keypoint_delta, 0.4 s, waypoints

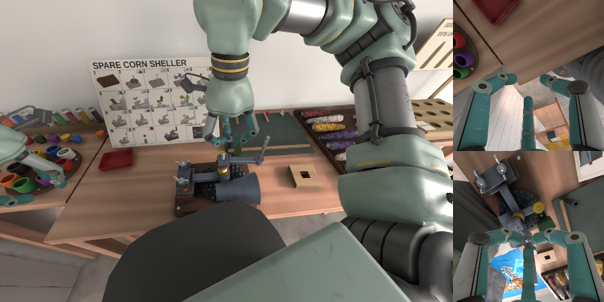R 6 246 267, 0 100 1, 77 -1 63, 18, tips 0 -18 132, 14 8 132, -15 8 132. L -386 282 164, -1 100 1, 99 1 11, 45, tips 0 30 146, 27 -15 147, -26 -16 146. Base. Head -22 47. Camera 430, 0 73 68, 100 0 0

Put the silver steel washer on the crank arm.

R495509485512500507490500489t500502499i495498498m504498498 L502500501502501499493499498t500500500i500500500m499499500 B500500500
